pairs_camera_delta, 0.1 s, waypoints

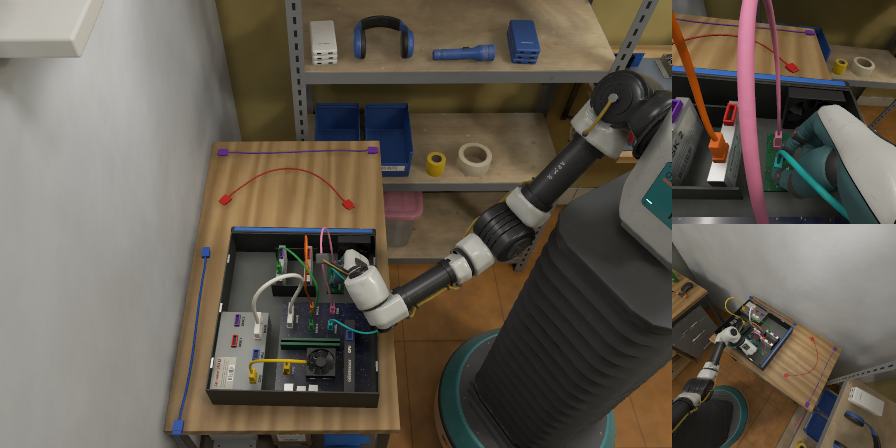R -4 126 1350, -45 43 78, 33 -73 60, 0, tips 13 36 125, 16 58 126, 7 45 62, -10 43 56, -22 42 51. Base. Camera 1215, 0 -59 -81

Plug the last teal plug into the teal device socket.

position x=+0 y=+0 z=-1 rotation rx=-0.1 ry=-1.5 rz=-5.7 grip=-1 thumb thumb_x=+3 thumb_y=+12 thumb_z=-3 index index_x=+1 index_y=-11 index_z=-3 middle middle_x=+0 middle_y=+0 middle_z=+1 ring ring_x=+0 ring_y=+1 ring_z=+0 little little_x=+1 little_y=-1 little_z=+1 | base forward=+0 left=-1 turn_left=+0.0
